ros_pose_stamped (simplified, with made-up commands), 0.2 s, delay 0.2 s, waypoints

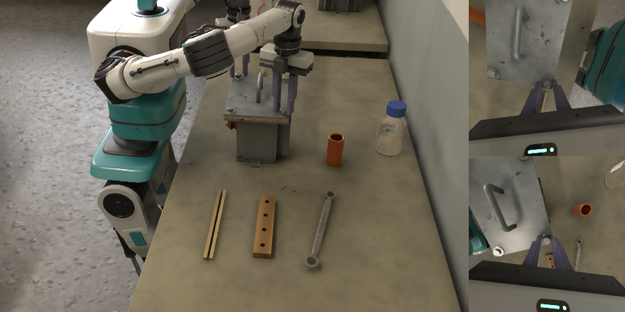R 446 -102 1089, 0 0 -100, 93 -37 0, 28. L 298 94 1089, 0 0 -100, -94 -35 0, 28. Base. Camera 476 -1282 1784, -11 80 -59, 99 14 0
right_pose: {position: {x: 0.4455, y: -0.1025, z: 1.0891}, orientation: {x: 0.829, y: 0.559, z: 0.001, w: 0.002}}
right_gripper: {position: 0.0283}
left_pose: {position: {x: 0.2983, y: 0.0936, z: 1.0890}, orientation: {x: -0.821, y: 0.571, z: 0.001, w: 0.002}}
left_gripper: {position: 0.0283}
base: {forward: 0.0000, left: 0.0000, turn_left: 0.000}

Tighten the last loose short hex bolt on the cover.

right_pose: {position: {x: 0.4456, y: -0.1030, z: 1.0896}, orientation: {x: 0.502, y: 0.865, z: 0.001, w: 0.000}}
left_pose: {position: {x: 0.2978, y: 0.0939, z: 1.0891}, orientation: {x: -0.988, y: 0.155, z: 0.002, w: 0.001}}
base: {forward: 0.0004, left: 0.0000, turn_left: 0.000}
